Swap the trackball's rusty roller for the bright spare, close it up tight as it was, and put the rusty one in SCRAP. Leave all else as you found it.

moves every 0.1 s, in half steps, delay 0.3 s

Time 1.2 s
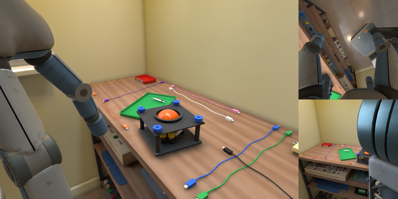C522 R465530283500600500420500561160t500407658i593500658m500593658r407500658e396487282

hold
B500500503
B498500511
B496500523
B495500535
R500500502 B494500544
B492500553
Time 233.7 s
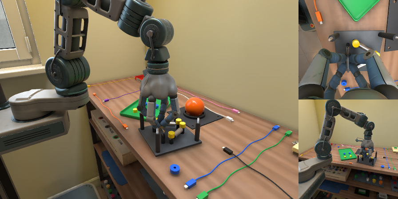C522 R501572374500600500591500459015t500482653i515500653m500516653r483500653e443475403

R500518500m498464470
R500518500m498464470
R500514500m498464470
R500508500t500521488i464500471m498464470
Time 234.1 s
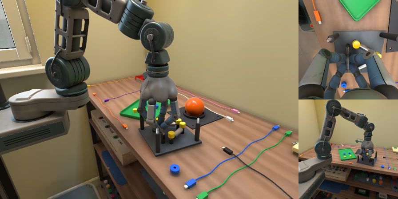C522 R501574374500600500591500459015t500482653i515500653m500516653r483500653e444476402

Rm498464470
Rm498464470
Rm498464470
R500500500t500516491i472500480m498471479r530500479
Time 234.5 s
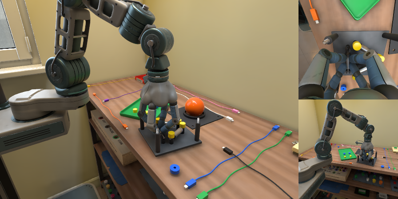C522 R502577374500600500591500459015t500482653i515500653m500516653r483500653e445476402

Rt500506497i490500494m499489494r511500494
R500498500t500499500i501500500m500501500r499500500
R500490500
R500482500
R500474500i503500501m500503501r499500501
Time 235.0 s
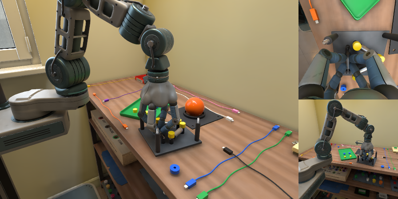C522 R502578374500600500591500459015t500482653i515500653m500516653r482500653e445476402

R500466500t500497502i507500502m500506502r495500502
R499458504t500495503i508500503m500508503r494500503
R497452515t500494503i507500503m500507503r494500503
R493446536500498500500i505500502m500505502r496500502
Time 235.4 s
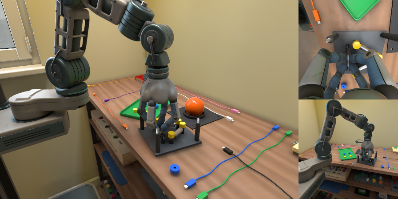C522 R501575374500600500591500459017t500481653i516500653m500517653r482500653e444476402

R488446557500496500500t500497501r497500501
R486470566500496500500i502500501
R486500558500496500500t500499501
R493518536
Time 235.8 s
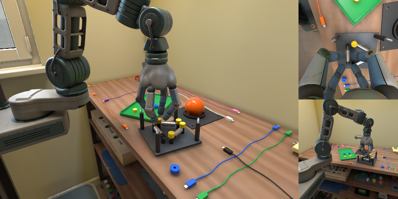C522 R501564378500600500591500459031t500475656i525500656m500525657r475500657e439474406

R497522515
hold
R500506500
hold
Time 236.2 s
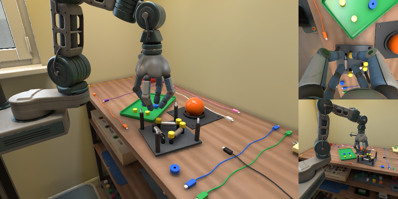C522 R498562389500600499592499462034t500473657i527500657m500526657r474500657e434472412

hold
Rt500499500i501500500m500501501r499500501
Rt500490503i513500504m500511504r485500505
Rt500469506i544500506m500532506r452500505
Rt500452503i573500495m500552503r424500493
Rt500451497i578500479m500555496r423500479
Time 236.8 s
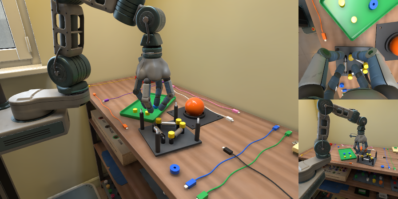C522 R498564390500600500592500462034t500473658i527500657m500526657r474500657e435473412

Rt500464494i555500476r448500476
Rm500520495r474500483
Ri512500491
Rr495500495
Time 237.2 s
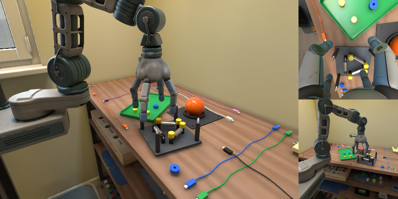C522 R498564390500600500592500462130t500425662i594500657m500574663r403500657e435473412

R500498500t500506500i503500497m500494500
R499494506t500512500m500488500
R496490513t500511500i501500499
R495488519500498500500t500510499m500490499
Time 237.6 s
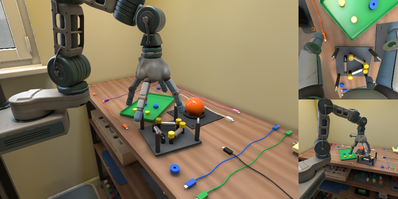C522 R498564390500600500592500462160t500407658i622500640m500593658r378500640e435473412

R494488523t500510499m500490499
R495488525t500511500m500489500
R495488525500498502500t500512500m500488500
R496490523t500512500m500488500
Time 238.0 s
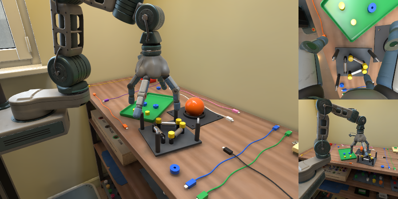C522 R498562392500600500593500462142t500420658i624500638m500581658r376500638e433472414

R496490523502498500500t500512500m500488500
R495492525t500512500m500488500
R493494526500498500500t500512500m500488500
R493496528t500512500m500488500e492500520
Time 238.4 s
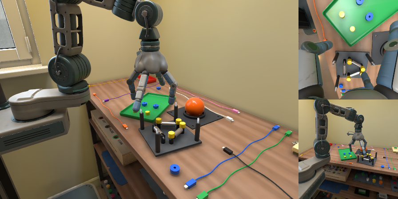C522 R497560397500600500593500463113t500435657i624500638m500567658r376500638e431472416

R495496527500498500500t500512500m500488500
R495498527500498500500t500512500m500488500
R495500525500498500500t500512500m500488500
R495504525500498500500t500512500m500487500
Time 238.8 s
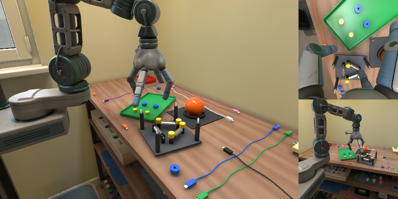C522 R495558403500600500593500464083t500451658i624500638m500553658r376500638e429472419

R495506525500498500500t500512500m500487500
R494510523t500506500m500487500
R494512523500498500500t500506500m500494500
R494516522m500494500
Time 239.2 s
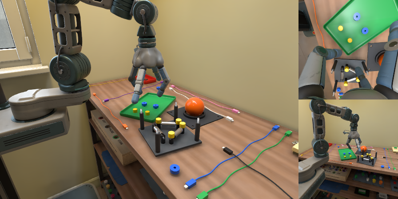C522 R494558408500600500594500466053t500466658i624500638m500538658r376500638e427471422

R495518519t500505498i499500501m500493497
R497520517t500513494i497500503m500480491r503500503
R499522514500498500500t500499500i501500500m500499500r500500499
R498524511t500496502i501500499
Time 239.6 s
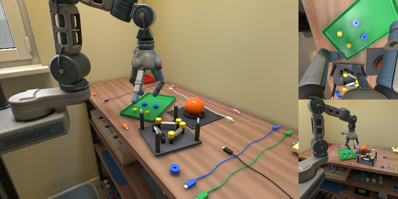C522 R493561413500600500594500467033t500475658i624500638m500527658r376500638e426471424

R498526509
R497526507
R497526507
R499526504
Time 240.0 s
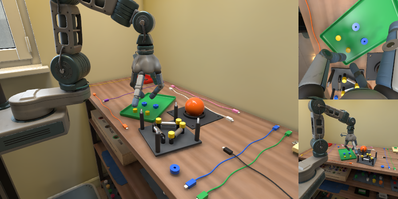C522 R493566416500600500595500468023t500478656i624500638m500520656r377500639e427472425

R501526504
R500524502
R500520500
R500512500
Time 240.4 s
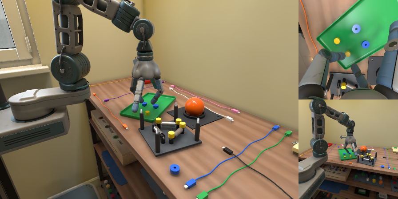C522 R492571417500600500595500468028t500476657i624500638m500524657r376500638e429472425

hold
hold
hold
R498506498
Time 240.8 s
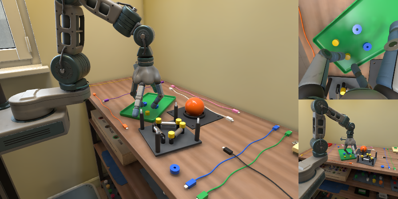C522 R492576418500600500595500468028t500476657i624500638m500524657r376500638e431472425

R498514498
R499524496
R501528496
R500526498
R500518500
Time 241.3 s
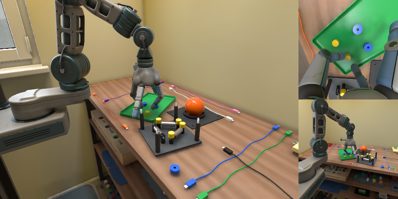C522 R492577418500600500595500468028t500476657i624500638m500524657r376500638e432472425

hold
R500502500
hold
hold
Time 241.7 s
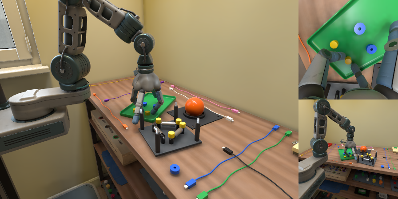C522 R492582417500600500595500468028t500476657i624500638m500524657r376500638e435473424

Rt500504500m500496500
hold
Rt500505500m500496500
Rt500505500m500496500
Rm500496500
Rt500501499i500500501m500498499
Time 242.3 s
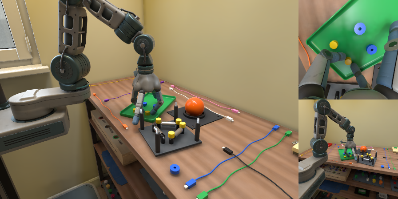C522 R492583417500600500595500468023t500479657i624500638m500521657r376500638e435473424

Rt500504498i497500503m500493497r502500502
Rt500507496i493500506m500489494r506500505
Rr507500506
R500490500i493500505m500489495r507500506
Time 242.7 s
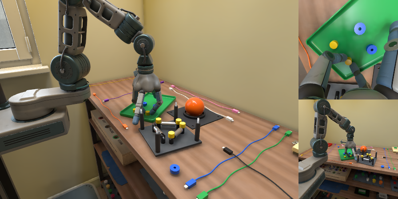C522 R492582417500600500595500468016t500483658i624500638m500518658r376500638e435473424

R500474500i493500505m500490495r507500505
R500448498i493500505r507500505
R501426496502498500500i493500505r507500505
R503408485504496499500i493500505r507500505
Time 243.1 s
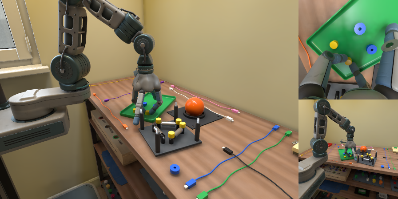C522 R492582417500600500595500468014t500484656i617500644m500517656r382500644e435473424

R505400473506496501500i493500504r507500505
R507406450510494500500i493500504r505500503
R511422427514490499500i493500504r501500500
R514462404518484499500i493500504r498500499
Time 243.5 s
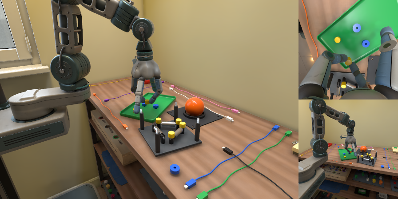C522 R492567416501600501595499469014t500484656i609500650m500517656r391500650e427472424

R518502391520482496500r501500501
R519538395520484496500
R515558406517486495500r499500499
R509568431513490495500r496500497
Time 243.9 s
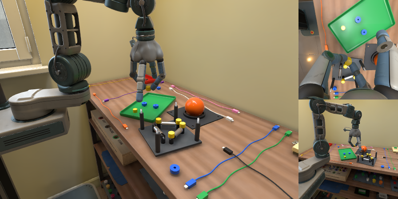C522 R494552402501599510597501476014t500484656i601500655m500517656r394500652e427471416

R506566454509494496500
R502552477r502500501
R500534492r505500503
hold
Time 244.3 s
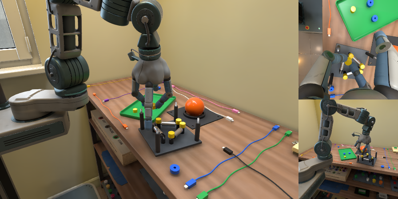C522 R498562383502597523599501487014t500484656i598500656m500517656r394500652e437474399

R500504502
hold
hold
R500506500
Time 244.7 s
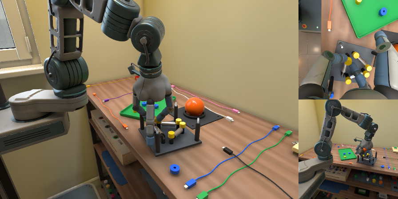C522 R498570380503597525599500488014t500484656i598500656m500517656r396500653e441475395

R498512500
R498514500
R500514500
R500510502
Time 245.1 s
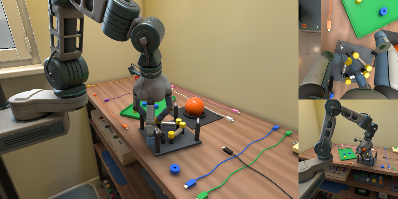C522 R498571380503597524599500488014t500484656i598500656m500517656r397500653e441475395

hold
R500500502
R500500502
R500502502
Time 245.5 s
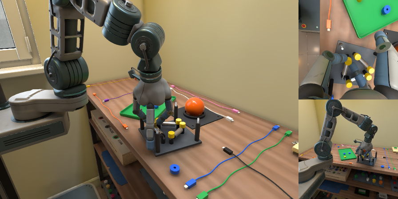C522 R498574380503597524599500488014t500484656i598500656m500517656r397500653e442476395

R501500504
R501500504
R501500504
hold
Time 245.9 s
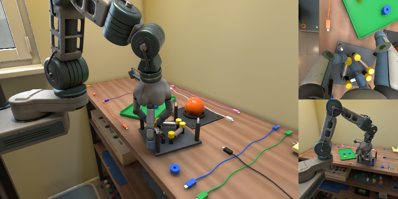C522 R498574381503597524599500488014t500484656i598500656m500517656r397500653e442476395

R499502504
hold
R500504502
R500506500
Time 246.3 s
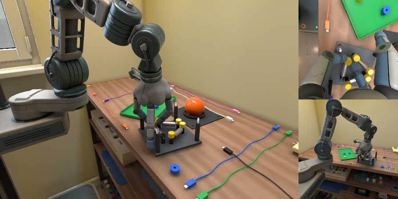C522 R498574382503597524599500488014t500484656i598500656m500517656r397500653e442476396

R500506500
R500504500
R500506500
hold
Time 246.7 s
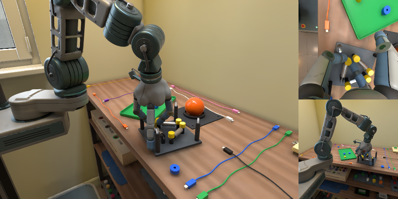C522 R498575382503597524599500488014t500484656i598500656m500517656r397500653e442476396

hold
hold
Rt500514493i504500498m500478487r499500499
Rt500524485i505500497m500464474
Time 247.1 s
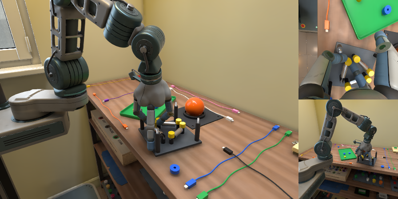C522 R498575382503597524599500488013t500484656i598500656m500517656r397500653e442476395

Rt500530479i502500498m500457463r500500499
Ri499500500r503500501
Ri497500501r505500503
Rr505500503
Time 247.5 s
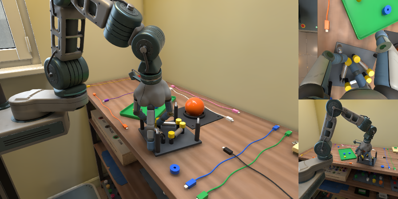C522 R498575382503597524599500488012t500485656i601500655m500516656r396500653e442476395

R500506500i498500501
R500510500
R500514500
R500520500
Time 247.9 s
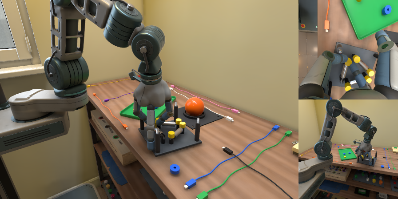C522 R498575382503597524599500488011t500485655i599500655m500516656r400500655e442476395

R500524500
R500528500
R500528500
R500528500
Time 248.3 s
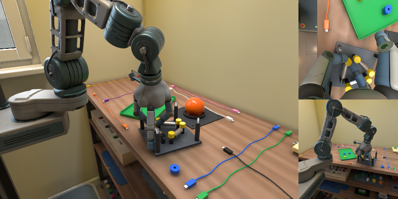C522 R498576382504597524599499488011t500486655i598500655m500515655r402500656e443476395

R500524500
R500514500
R500506500
R500498500
R500496500
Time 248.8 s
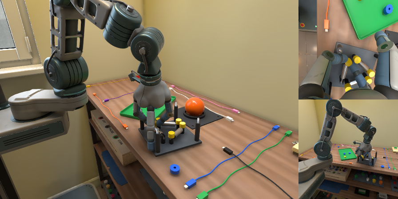C522 R498576382504597524599499488011t500486655i598500655m500515655r402500656e443476395

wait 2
Rt500516491m500476485
Rt500500499m500500499
Rt500498500m500502500
Rt500497500m500503500
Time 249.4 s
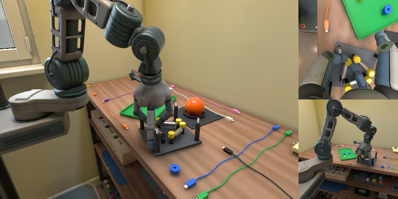C522 R498576382503597524599500488011t500486655i598500655m500516655r402500656e442476395

R500498500
Rt500498500i502500499r498500499
R500494500t500498500i506500497m500501500r494500497
R500486500t500497501i516500491m500503501r485500491
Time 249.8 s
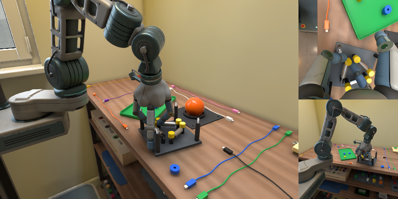C522 R498575382503597524599500488017t500482656i598500655m500519656r402500656e442476396

R498474500t500496501i518500489m500503501r482500489
R498464500t500497501i516500489m500503501r486500490
R497452507t500498501i511500491r488500491
R493436518498500500500t500499501i507500494m500502501
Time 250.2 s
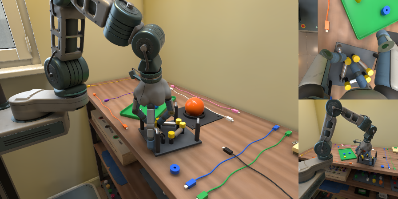C522 R498574382503597524599500488021t500480656i605500652m500520656r396500653e442476396

R479438543492502501500i505500496r495500495
R465456574488504502500r497500497
R457486596485506505500
R454516602483506505500
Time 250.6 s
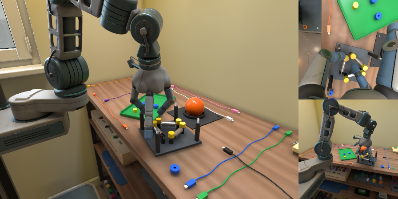C522 R497564384503597524599500487027t500477657i621500640m500523657r379500641e437474399

R455538598484504503500
R457550594484504503500
R459554583484504503500
R467554571486504503500
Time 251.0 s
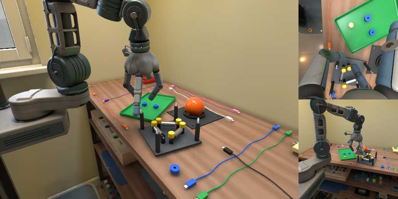C522 R489560401502599513599500483028t500476657i624500638m500524657r376500639e424471416

R475544551492502501500
R486532531496502501500
R494520513
hold
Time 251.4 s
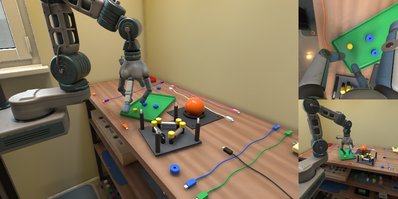C522 R481569417501600503598500481028t500476657i624500638m500524657r376500639e417471427

R500502500
hold
hold
R500506502
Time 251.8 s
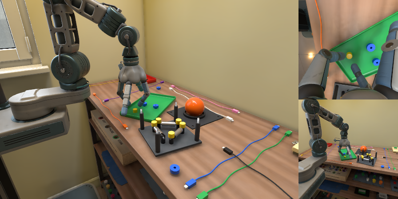C522 R478576423500600500598500479028t500476657i624500638m500524657r376500639e418471428

R503514504
R503524506
R501528506
R500526502
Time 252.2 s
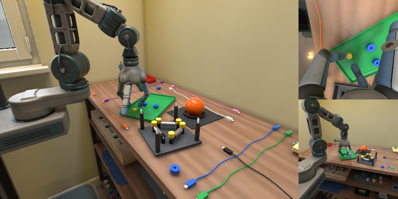C522 R478576423500600500598500479028t500476657i624500638m500524657r376500639e418471428

R500518500
R500510500
hold
hold
